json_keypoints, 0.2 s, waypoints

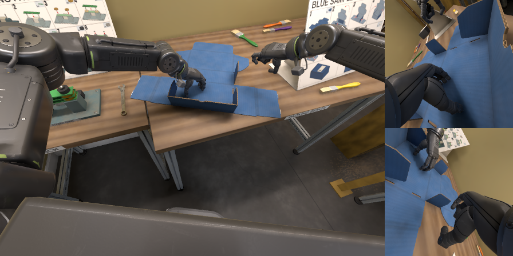R 643 -202 98, 31 -1 -95, 50 85 15, 28, tips 13 11 91, 13 68 91, 5 36 62, -9 34 55, -18 33 50. L 584 44 15, 1 0 -100, -61 79 -1, 60, tips 13 -3 105, 17 -75 105, 3 -76 105, -10 -76 102, -23 -76 91. Base. Head 6 57. Camera 119 6 466, 54 5 -84, 10 -99 0
{"right": {"points": [606.4, -200.3, 212.2, 631.2, -222.1, 94.3, 655.2, -181.2, 101.6], "thumb": [12.6, 11.5, 90.5], "index": [13.0, 67.9, 91.3], "middle": [5.2, 36.2, 62.4], "ring": [-8.6, 33.6, 55.4], "little": [-17.8, 32.7, 50.2]}, "left": {"points": [583.5, 44.3, 134.8, 560.1, 75.8, 14.6, 608.9, 12.3, 15.1], "thumb": [12.9, -2.8, 105.1], "index": [17.4, -75.3, 105.3], "middle": [3.2, -75.7, 105.3], "ring": [-10.3, -76.2, 102.4], "little": [-22.8, -76.0, 91.3]}, "base": [0.0, 0.0, 0.000], "head": [0.101, 1.001]}

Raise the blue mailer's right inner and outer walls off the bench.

{"right": {"points": [561.3, -252.2, 186.8, 584.7, -273.5, 68.4, 609.0, -231.6, 75.8], "index": [13.0, 68.1, 91.3], "middle": [5.2, 36.0, 62.9], "ring": [-8.7, 33.7, 55.5], "little": [-17.9, 32.5, 50.3]}, "left": {"points": [583.9, 45.9, 122.1, 557.5, 80.4, 2.1, 610.0, 11.5, 2.1], "thumb": [13.2, -0.9, 105.0], "index": [17.4, -75.1, 105.4], "middle": [3.1, -83.2, 106.4], "ring": [-10.3, -76.0, 102.4], "little": [-23.1, -77.2, 90.7]}, "base": [-0.1, 0.1, 0.001]}
